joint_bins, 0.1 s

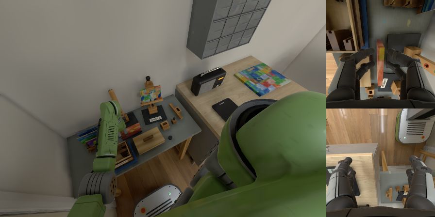R joints 72 -52 87 76 124 143 -38, 173 -474 212, 0 0 -100, 0 100 0, 126, tips 18 -74 147, 18 74 147, -18 74 147, -18 -74 147. L joints -23 10 33 58 137 119 -17, 545 14 120, 9 1 -100, 100 2 9, 27, tips 18 22 147, 18 -22 146, -18 -22 146, -18 21 146. Torso joints 805. Base. Camera 98 -36 863, 52 -28 -81, -47 -88 0

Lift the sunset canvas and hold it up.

128 128 128 128 128 128 128 255 128 128 128 128 128 128 128 128 128 128 128 128 128 128 126 128 129 125 130 56 128 128 128 128 128 128 128 128 128 128 128 128 128 128 128 128
